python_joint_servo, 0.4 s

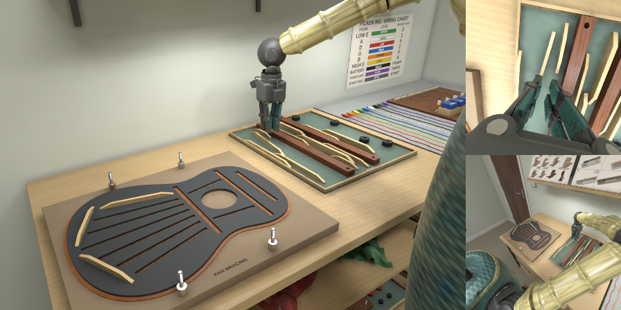R joints 132 36 36 99 -58 -63 57, 773 -259 73, 0 0 -100, -31 -95 0, 16. Torso joints 492. Base. Camera 63 554 501, 66 -60 -45, -68 -73 -2
arm.servo_j([2.300, 0.627, 0.625, 1.726, -1.005, -1.095, 0.994])
arm.gripper.move(0.016)
torso.move(0.492)
base.move(0.000, 0.000, 0.000)

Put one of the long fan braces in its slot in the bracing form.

arm.servo_j([2.295, 0.626, 0.623, 1.728, -1.013, -1.090, 0.996])
